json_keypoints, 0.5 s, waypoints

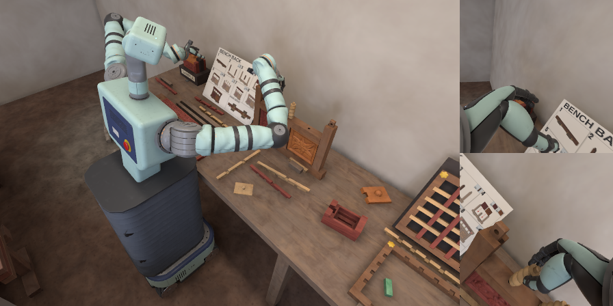R 594 -175 298, 5 -2 -100, 100 -1 5, 17, tips 12 23 104, 20 52 106, 5 54 105. L 561 339 301, 84 -23 -50, -26 -96 0, 70, tips 13 2 104, 20 -80 105, 6 -80 105. Base. Camera -249 -825 1001, 46 52 -72, 75 -66 0
{"right": {"points": [588.2, -173.1, 418.2, 575.3, -174.6, 297.4, 612.5, -175.1, 299.2], "thumb": [12.5, 22.8, 104.3], "index": [19.9, 51.9, 106.0], "middle": [5.1, 53.5, 105.4]}, "left": {"points": [460.9, 366.9, 361.2, 549.4, 296.2, 301.2, 572.9, 382.6, 301.1], "thumb": [12.8, 1.8, 104.3], "index": [20.0, -80.4, 105.5], "middle": [5.6, -80.2, 105.3]}, "base": [0.0, 0.0, 0.000]}

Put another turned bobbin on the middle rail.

{"right": {"points": [587.2, -172.8, 411.7, 582.7, -174.4, 291.2, 604.9, -174.7, 292.5], "thumb": [13.3, 29.9, 102.6], "index": [19.4, 47.0, 104.5], "middle": [5.1, 51.0, 104.6]}, "left": {"points": [461.1, 367.0, 361.1, 549.5, 296.4, 301.1, 573.1, 382.9, 300.9], "thumb": [12.9, 1.5, 104.3], "index": [20.0, -80.4, 105.4], "middle": [5.6, -80.8, 105.3]}, "base": [0.1, -0.1, 0.000]}
